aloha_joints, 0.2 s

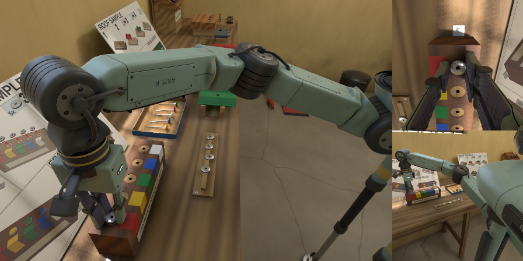R joints -16 110 -91 55 -73 101 -36, 677 455 98, 0 0 -100, 95 32 0, 22. Torso joints 577. Base. Camera 438 604 479, 34 -71 -62, -90 -44 1
[-0.287, 1.916, -1.582, 0.955, -1.275, 1.762, -0.633, 0.19, 0.577, 0.000, 0.000, 0.000]

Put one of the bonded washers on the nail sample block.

[-0.286, 1.915, -1.582, 0.957, -1.276, 1.760, -0.632, 0.28, 0.577, 0.000, 0.000, 0.000]
